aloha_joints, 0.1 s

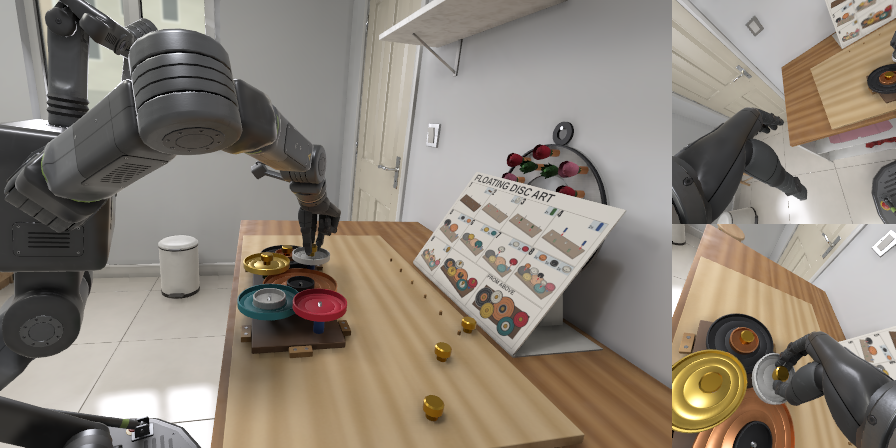R joints 143 52 -139 114 109 -34 4, 477 -192 99, 0 1 -100, 72 69 0, 18, tips 14 30 124, 24 63 126, 7 63 126, -10 41 56, -22 41 51. L joints 149 65 -74 124 -66 110 -115, 281 248 348, 0 0 -100, -100 0 0, 96, tips 15 12 123, 21 -106 124, 4 -106 125, -13 -107 122, -28 -104 102. Torso joints 217. Base. Camera 158 -883 372, 46 84 -27, 89 -46 7
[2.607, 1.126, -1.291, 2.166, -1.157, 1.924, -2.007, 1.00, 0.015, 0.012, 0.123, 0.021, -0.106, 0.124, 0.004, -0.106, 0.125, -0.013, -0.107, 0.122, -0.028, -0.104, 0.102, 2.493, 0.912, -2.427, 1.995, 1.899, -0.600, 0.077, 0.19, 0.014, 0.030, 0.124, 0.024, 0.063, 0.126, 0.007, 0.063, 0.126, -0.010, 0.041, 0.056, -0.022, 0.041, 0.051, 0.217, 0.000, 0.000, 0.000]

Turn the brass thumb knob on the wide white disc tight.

[2.605, 1.128, -1.292, 2.170, -1.158, 1.922, -2.006, 1.00, 0.015, 0.012, 0.123, 0.021, -0.106, 0.124, 0.004, -0.106, 0.125, -0.013, -0.107, 0.122, -0.028, -0.104, 0.102, 2.567, 0.848, -2.501, 2.083, 1.568, -0.604, 0.661, 0.04, 0.018, 0.050, 0.117, 0.022, 0.051, 0.122, 0.006, 0.053, 0.121, -0.010, 0.043, 0.055, -0.022, 0.041, 0.051, 0.218, 0.000, 0.000, 0.000]
